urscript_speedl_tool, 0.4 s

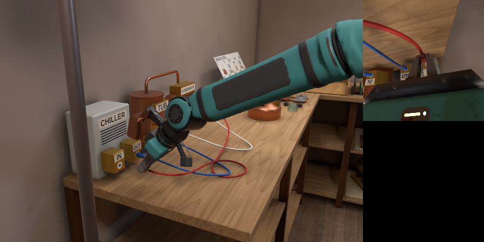R -109 386 818, -54 78 30, -48 1 -88, 14. Camera 443, 0 29 96, 100 1 0

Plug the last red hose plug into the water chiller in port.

speedl(in_tool([-0.001, 0.002, 0.003, -0.02, 0.00, 0.00]), a=5)
rq_move(254)
